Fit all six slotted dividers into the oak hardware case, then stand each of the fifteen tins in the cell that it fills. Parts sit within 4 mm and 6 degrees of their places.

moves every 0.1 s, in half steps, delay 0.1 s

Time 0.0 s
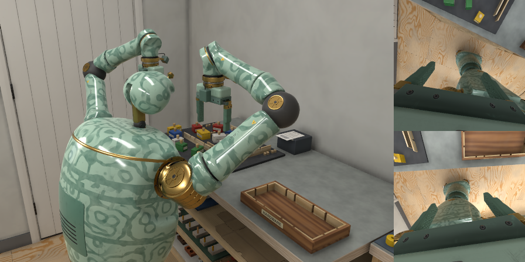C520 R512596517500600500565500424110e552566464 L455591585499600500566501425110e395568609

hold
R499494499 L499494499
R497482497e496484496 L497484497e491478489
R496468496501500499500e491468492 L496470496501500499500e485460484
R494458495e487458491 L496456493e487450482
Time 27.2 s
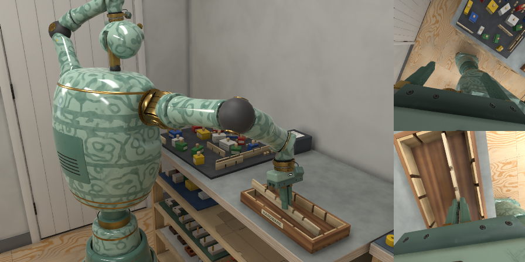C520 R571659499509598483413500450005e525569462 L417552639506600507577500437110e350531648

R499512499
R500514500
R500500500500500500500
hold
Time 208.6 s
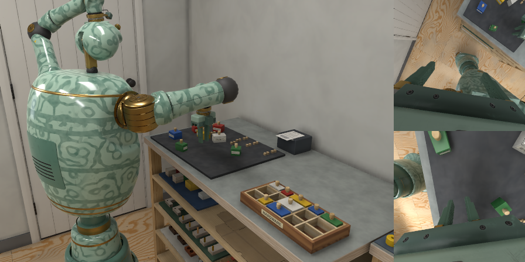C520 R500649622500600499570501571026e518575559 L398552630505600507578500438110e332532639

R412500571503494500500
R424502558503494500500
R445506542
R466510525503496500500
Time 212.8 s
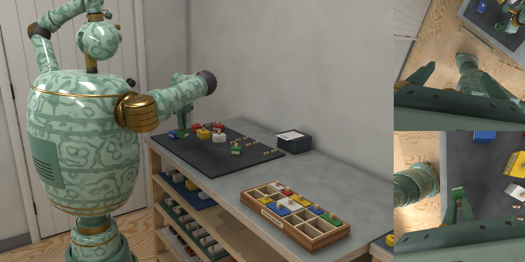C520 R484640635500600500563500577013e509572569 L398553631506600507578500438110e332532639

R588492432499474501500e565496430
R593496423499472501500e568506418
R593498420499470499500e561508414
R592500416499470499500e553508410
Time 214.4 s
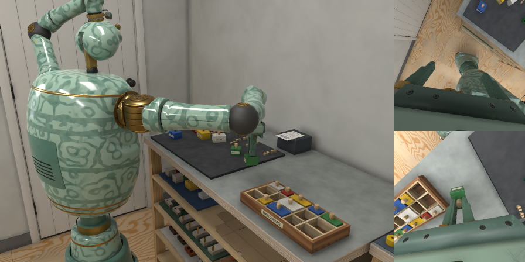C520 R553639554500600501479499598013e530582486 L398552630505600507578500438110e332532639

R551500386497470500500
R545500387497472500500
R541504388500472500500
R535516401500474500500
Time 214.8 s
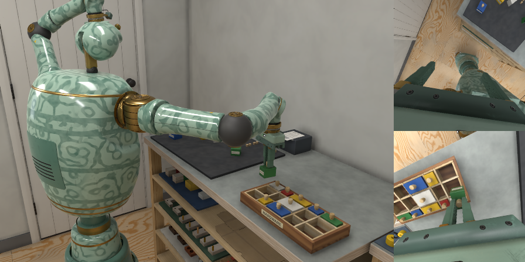C520 R563639529500600500458499591013e523583470 L398552630505600507578500438110e332532639

R525528420499480499500
R514536456499488499500
R504536487
R500522500
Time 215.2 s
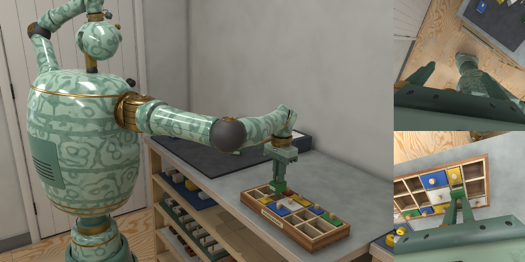C520 R567647519500600500449500586013e520583465 L398552630505600507578500438110e332532639

hold
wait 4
R499498501
hold
hold
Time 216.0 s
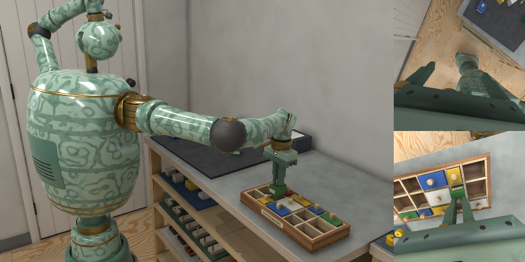C520 R567647519500600500449500586013e520583466 L398552630505600507578500438110e332532639

hold
R499502499
R499506499500502500500
R499510499
R500510497500502500500
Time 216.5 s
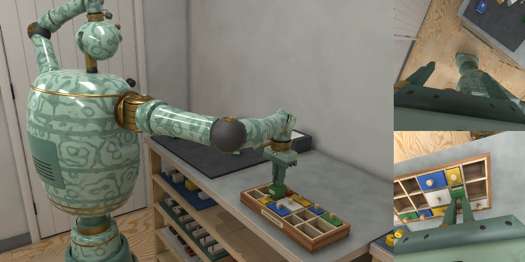C520 R567649519500600500450500586013e520584466 L398552630505600507578500438110e332532639

R500510497
R500510500
R500510500
R499510499
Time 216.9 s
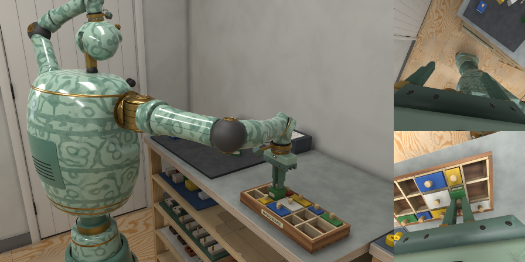C520 R567651519500600500450500587013e520584466 L398552630505600507578500438110e332532639

R499510499
R500510500
R500510500
R499510501
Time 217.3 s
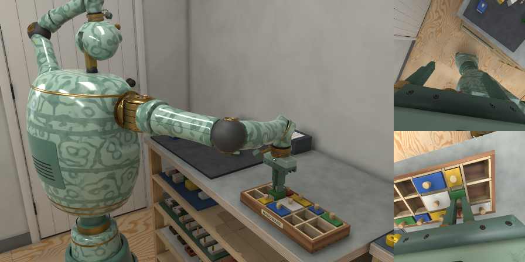C520 R567654518500600500450500587013e520584466 L398552630505600507578500438110e332532639

R500508500
R499508499
R499510499
R500510500
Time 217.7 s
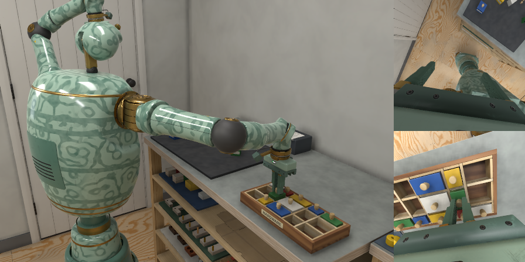C520 R567656519500600500450500587013e520584467 L398552630505600507578500438110e332532639

R500510500
hold
R499504499500500500513
hold
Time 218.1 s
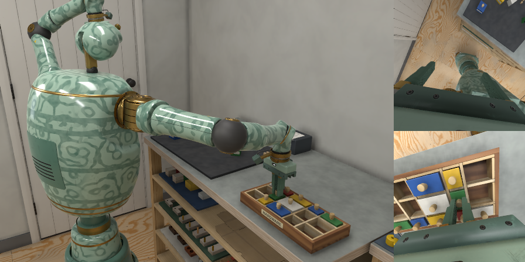C520 R567658518500600500450500587026e521584467 L398552630505600507578500438110e332532639

R500500500
hold
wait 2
R497472503
R496446513500502500500
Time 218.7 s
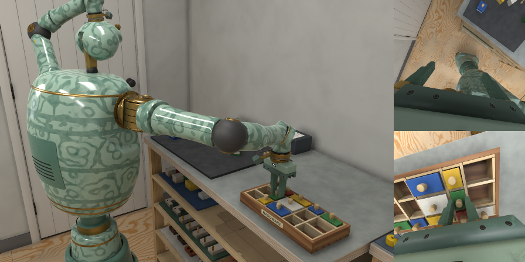C520 R567656519500600500450500587026e521584467 L399552630505600507578500438110e332532639

R488452551500510500500
R478470594500520500500
R474486616500524500500
R472496621500524500500
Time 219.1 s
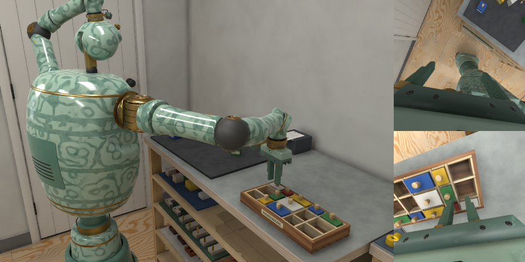C520 R564648533500600500459500591026e526584475 L398552630505600507578500438110e332532639

R469498621500524500500
R470498623500524500500
R472500621501524499500e528496599
R472500618501524499500
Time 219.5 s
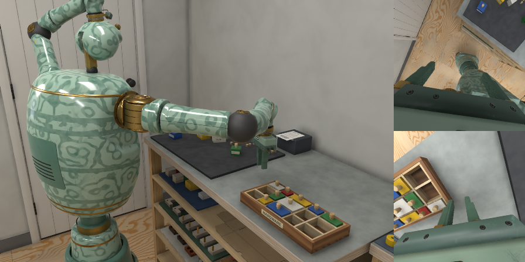C520 R557648563500600499479501598026e533585496 L398552630505600508578500438110e332532639

R472498618503524500500
R472498618503524500500
R470498620501524499500
R470500620501524499500
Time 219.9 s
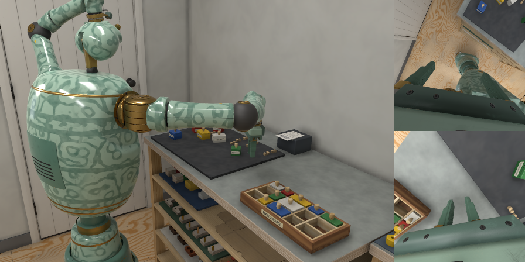C520 R552648586499600500496500600026e534585520 L398552630505600508578500438110e332532639

R470500620501524499500
R472500618501524499500
R476500606501522499500
R479504590501518499500
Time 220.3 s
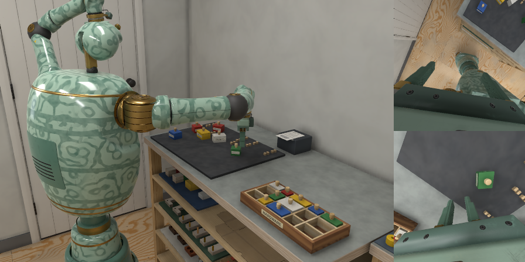C520 R545648615499600499516501599026e527586546 L398552630505600507578500438110e332532639

R485508566503512497500
R490510543503508497500
R496506519
R499502504
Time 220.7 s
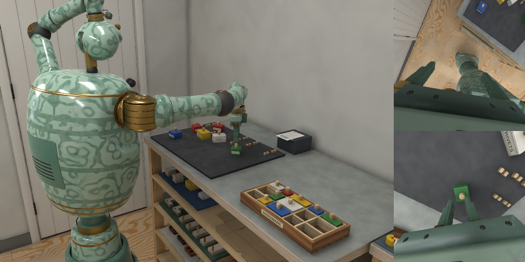C520 R542650625500600500522500597026e520588558 L398552630505600507578500438110e332532639

hold
R501500499
R501502499500502500500
R503510500
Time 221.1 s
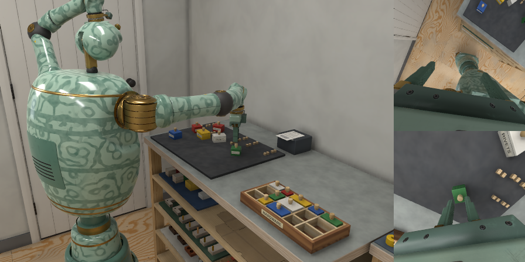C520 R542650626500600500523500597026e520588557 L398552630505600507578500438110e332532639

R504520501500504500500
R501530501e493510510
R500532500
R499522499
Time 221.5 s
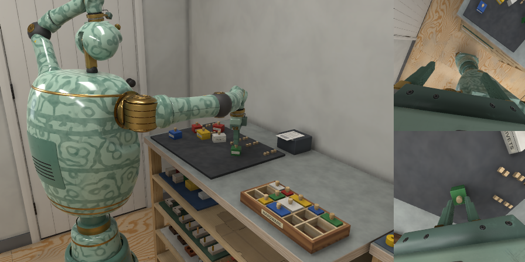C520 R543656626500600500525500597026e519590559 L398552630505600507578500438110e332532639

R500512497
R501504499
hold
hold
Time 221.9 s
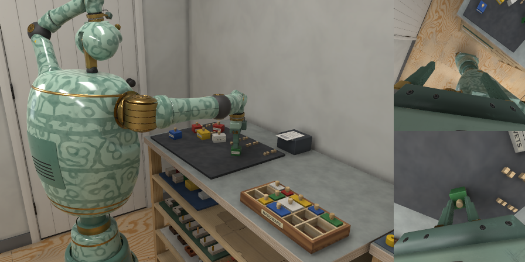C520 R543658626500600500525500597026e518591559 L398552630505600507578500438110e332532639

R499498499500500500474
hold
R500498500
hold
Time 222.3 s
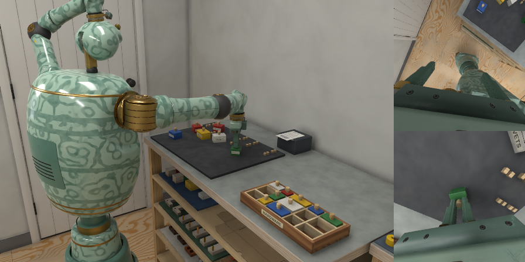C520 R543658626500600500525500597013e518591559 L398552630505600507578500438110e332532639

R500496500
R499486499
R499470499
R500448500
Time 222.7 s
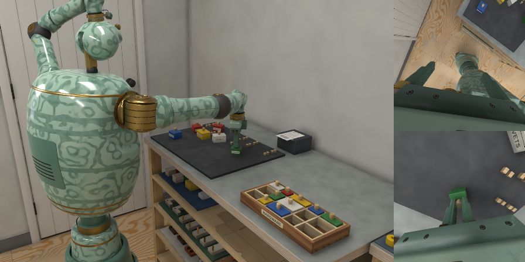C520 R543655626500600500525500597013e519590559 L398552630505600507578500438110e332532639

R500432500
R499438499
R499454499
R500476500
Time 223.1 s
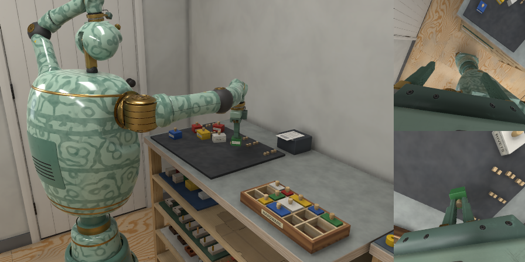C520 R543643626500600500525500597013e520584558 L398552630505600507578500438110e332532639

hold
hold
R499498499
hold
R500496494
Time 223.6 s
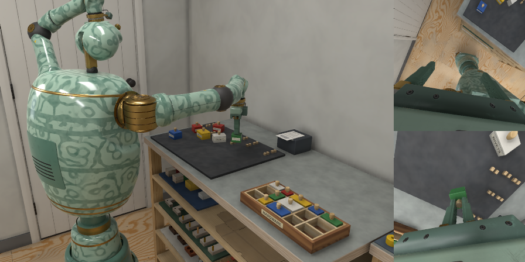C520 R543641626500600500525500597013e520583558 L398552630505600507578500438110e332532639

R505490477500504500500
R511482453501508501500
R517484420501512501500e548478413
R522490397499516501500e547478396
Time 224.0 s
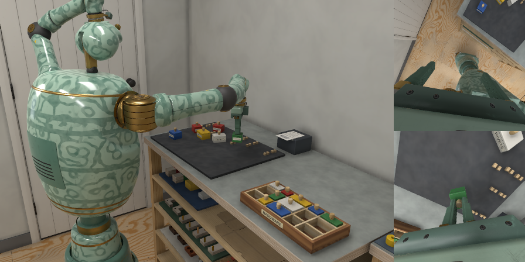C520 R544639619500600501529499596013e527580546 L398553631505600507578500438110e332532639

R523496385499518501500
R524498383499518501500
R525498382499520501500
R524498380499520501500
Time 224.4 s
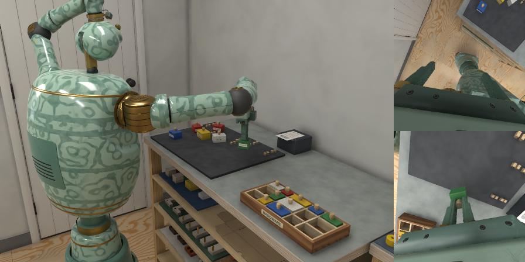C520 R550638594500600501541499591013e534578520 L398552630505600507578500438110e332532639

R523500382499518501500
R525500382499518501500
R525498382499520501500
R525498382499520501500
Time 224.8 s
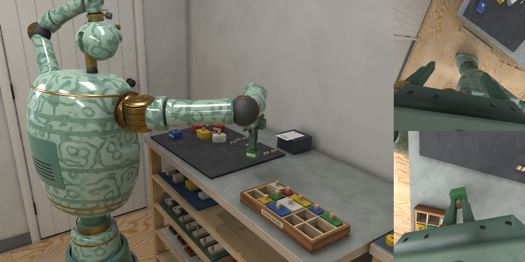C520 R555639568500600501554499584013e533580496 L398552630505600507578500438110e332532639

R525498382499518501500
R524498380499518501500
R524500380497518500500
R524500380499520499500
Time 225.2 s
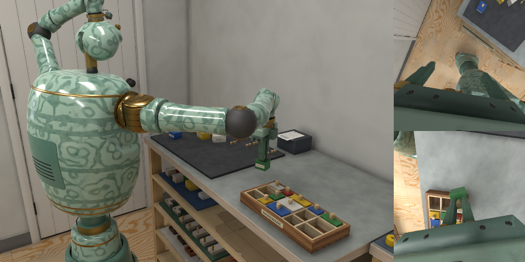C520 R561638539500600501567500574013e526582476 L398552630505600507578500438110e332532639

R525498382500518500500
R525498382499518501500
R523500382497518500500
R524500383499520499500e459514451 Le501500501
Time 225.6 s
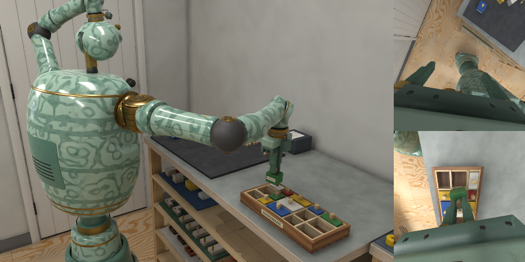C520 R565638516499600501575500566013e516584461 L398552630505600507578500438110e332532639

R524500383500520500500
R520504387500518500500
R518516402497514500500
R514528426497510500500
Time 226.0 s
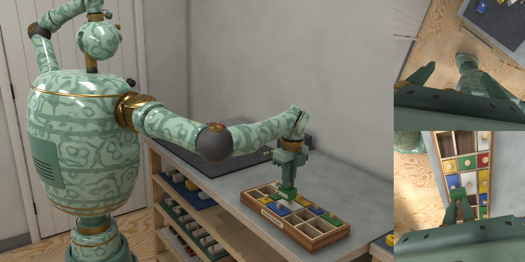C520 R571640489499600501585500553013e509586454 L398552630505600507578500438110e332532639

R510536460499506499500
R502534489e497508497
R499520499e499510499 Le501500499
hold
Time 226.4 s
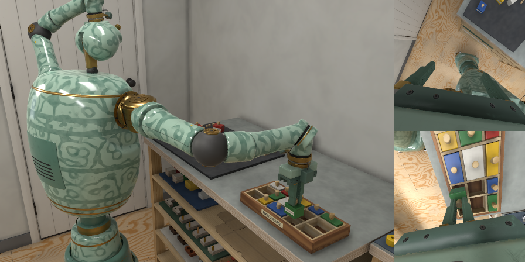C520 R572647484500600500586500551013e508588453 L398552630505600507578500438110e332532639

hold
hold
R501500501
R501504501500502500500
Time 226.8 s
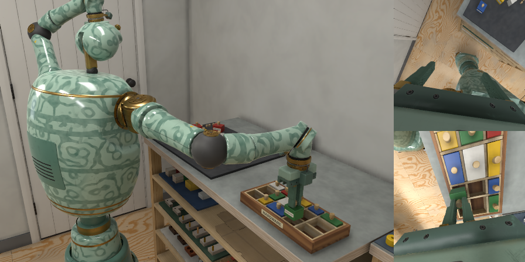C520 R572647484500600500586500551013e508588453 L398552630505600507578500438110e332532639

R500508500
R500510500500502500500
R501510501
R501508501500502500500
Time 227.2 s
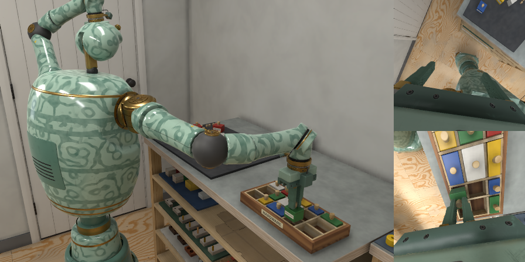C520 R572649484500600500587500550013e508588453 L398552630505600507578500438110e332532639

R500508500
R499510499
R500510500
R499510501
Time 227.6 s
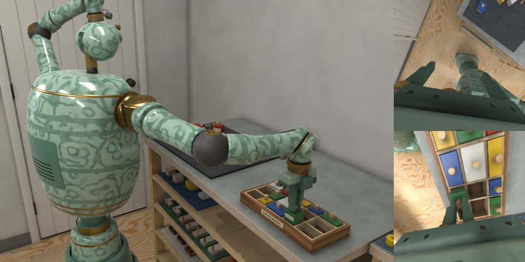C520 R573652484500600500587500549013e509588453 L398552630505600507578500438110e332532639

R499510501
R499510499
R499510499
R500510500
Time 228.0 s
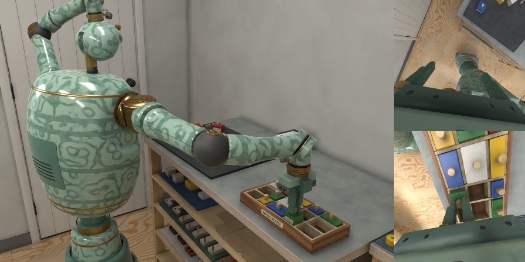C520 R572654484500600500587500549013e509588454 L398552630505600507578500438110e332532639

R500508500
R500510500
R500510500
R500510500
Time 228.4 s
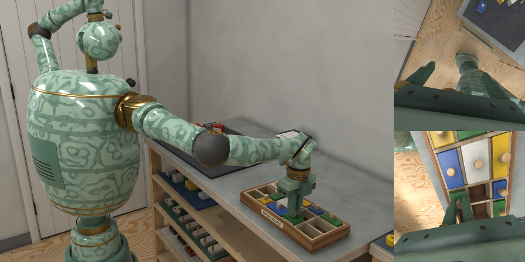C520 R572657484500600500587500549013e509588454 L398552630505600507578500438110e332532639

R499508499
R500506500
R500504500500500500513
hold
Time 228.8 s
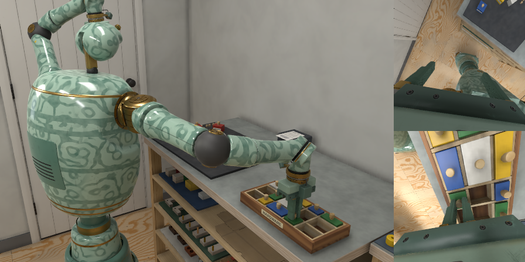C520 R573658484500600501587500549013e510588454 L398552630505600507578500438110e332532639

hold
hold
hold
hold
R500480500
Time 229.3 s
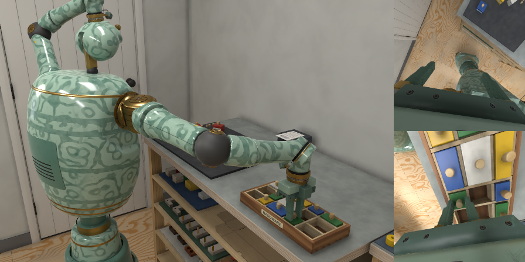C520 R573658484499600500587500549026e510588454 L398552630505600507578500438110e332532639

R500462500
R499462501
R499470501
R500482500
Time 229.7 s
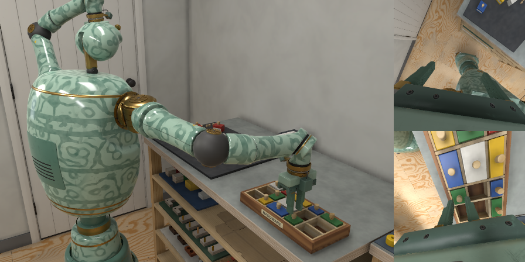C520 R573651485500600500587500549026e509587453 L398552630505600507578500438110e332532639

hold
hold
hold
B501501500
B503503500
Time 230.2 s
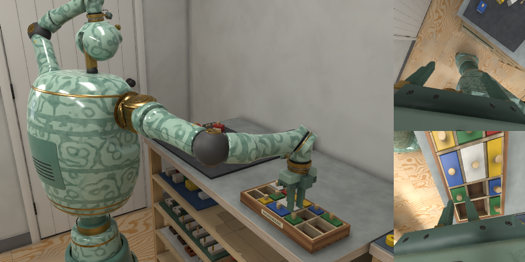C520 R573650485500600500587500549026e509587454 L398552630505600507578500438110e332532639

B507507500
B512511500
B516515499
B519518499
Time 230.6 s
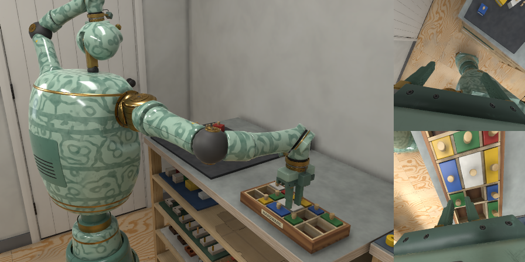C520 R572650491500600500587500549026e508587460 L398552637505600508578500438110e331532646

B522521500
B525524500
B527527499
B530529499
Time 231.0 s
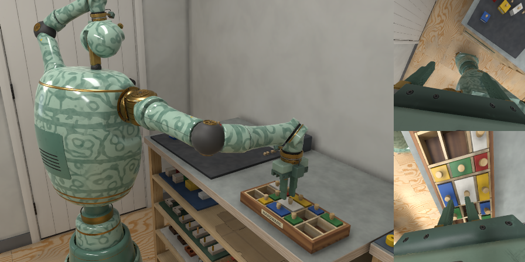C520 R571651506500600500587500549026e506587475 L397552652505600508578500438110e330532661

B532530500
B532531500
B533531499
B533531499
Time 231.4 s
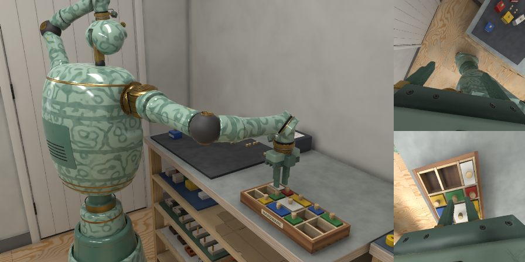C520 R569650528500600500587500549026e505587495 L395552674506600507578500437110e329532680

B533532499
B533531499
B531529500
B528528500
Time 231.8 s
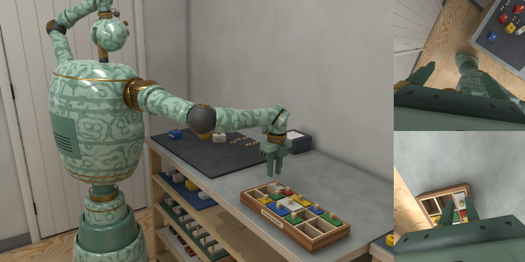C520 R567650545500600500587500549026e503587514 L394553692505600507578500437110e328532700

B526525499
B524522499
B521520500
B518517500
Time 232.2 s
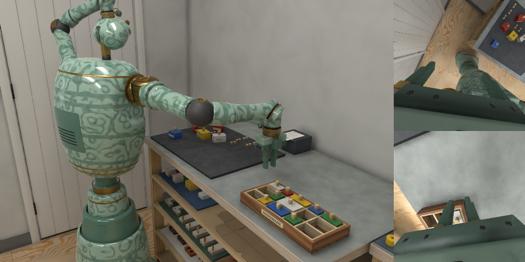C520 R566650559500600500587500548026e502587529 L393552706505600507578500437110e327532715

B514513500
B509509500
B505506500
hold
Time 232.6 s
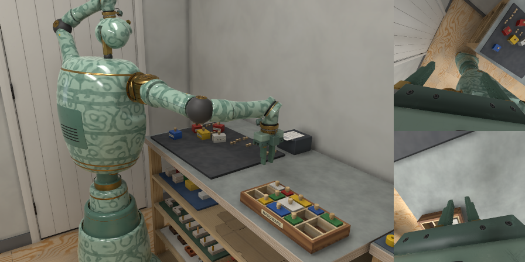C520 R566650566500600500588500548026e501587535 L393552713506600507578500437110e326532721

hold
hold
hold
hold
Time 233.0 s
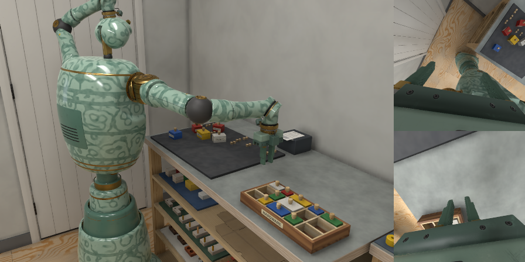C520 R566650565500600500588500548026e501587535 L393552713505600507578500437110e326532721

R494492527500496500500
R486486556500494500500
R480490586500492500500
R477496607500488500500
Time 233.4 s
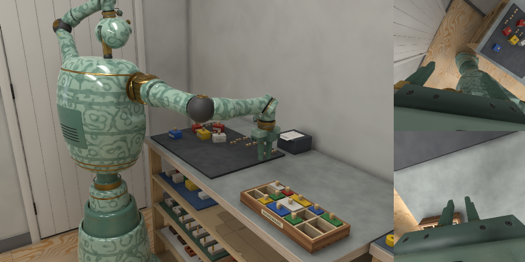C520 R562649580500600500585500553026e504586537 L392552712505600507578500437110e326532721

R473498617500486500500
R470498623500486500500
R469500621501486501500
R469500621503486500500
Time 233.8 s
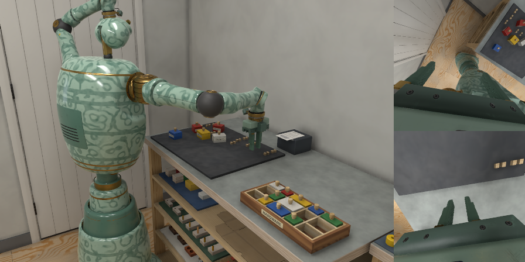C520 R556648606500600500579500562026e513584547 L393552713505600507578500437110e326532721

R469500621501486499500
R468498620500486500500
R466498622501486501500e541486585
R465500620503486500500
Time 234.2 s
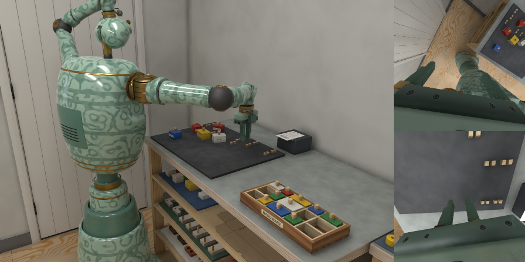C520 R549648633500600500571500570026e522583564 L393552713505600507578500437110e326532721

R465498620501486499500
R463498619500486500500
R463498619501484501500
R465500617503486500500
